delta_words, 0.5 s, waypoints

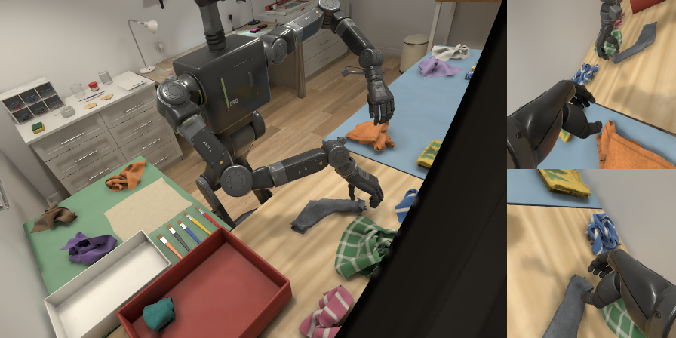R 243 768 689, -6 100 1, 97 6 -25, 44, tips 15 17 124, 21 76 125, 4 76 126, -12 77 122, -28 79 109. L 361 651 981, 1 100 -7, -6 7 100, 40, tips 15 -19 124, 21 -74 126, 4 -74 125, -13 -75 122, -27 -76 109. Base. Camera 1619, -11 64 76, 99 17 0

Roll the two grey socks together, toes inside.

R right 4 down 33 near 2 tipaway 2 cw 1 tipleft 7 close 1t500500500i500500500m500500500r500499500l500498500 L right 0 open 1t500500500m500500500l500500500 B500500500
